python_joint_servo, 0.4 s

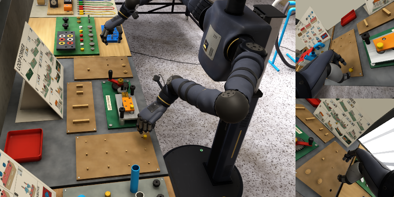R joints 118 80 -123 118 71 -51 36, 501 -345 142, 0 0 -100, 99 16 0, 52, tips 15 13 125, 23 80 125, 7 81 126, -10 40 66, -22 39 60. L joints 96 57 -121 135 36 -79 110, 437 233 49, 0 0 -100, -94 -34 0, 15, tips 14 -26 125, 15 -68 126, 6 -43 73, -10 -40 66, -22 -39 60. Torso joints 708. Base. Camera 685 1109 890, -21 -77 -60, -97 21 8
right.servo_j([2.062, 1.390, -2.150, 2.065, 1.231, -0.893, 0.633])
right.gripper.move(0.052)
right.move_thumb(0.015, 0.013, 0.125)
right.move_index(0.023, 0.080, 0.125)
right.move_middle(0.007, 0.081, 0.126)
right.move_ring(-0.010, 0.040, 0.066)
right.move_little(-0.022, 0.039, 0.060)
left.servo_j([1.671, 0.998, -2.110, 2.354, 0.627, -1.384, 1.918])
left.gripper.move(0.015)
left.move_thumb(0.014, -0.026, 0.125)
left.move_index(0.015, -0.068, 0.126)
left.move_middle(0.006, -0.043, 0.073)
left.move_ring(-0.010, -0.040, 0.066)
left.move_little(-0.022, -0.039, 0.060)
torso.move(0.708)
base.move(0.000, 0.000, 0.000)

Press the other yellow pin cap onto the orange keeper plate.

right.move_little(-0.021, 0.039, 0.060)
left.servo_j([1.646, 0.993, -2.112, 2.342, 0.602, -1.376, 1.925])
left.move_thumb(0.015, -0.025, 0.124)
left.move_ring(-0.010, -0.040, 0.065)
left.move_little(-0.021, -0.039, 0.060)
